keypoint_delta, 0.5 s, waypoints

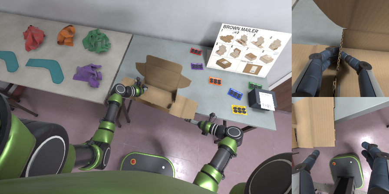R 304 851 258, -18 89 41, 90 32 -31, 107, tips 0 -63 146, 12 61 147, -12 62 147. L -24 831 528, 29 63 72, 93 0 -38, 0, tips 0 5 143, 12 -8 146, -12 -9 146. Base. Camera 1642, 0 89 46, 100 0 0

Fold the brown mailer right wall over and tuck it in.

R543583498484469525492505513t500494499i500507499m500506500 L499505497505498500496498503t500480489i500522488m500520490 B500500500
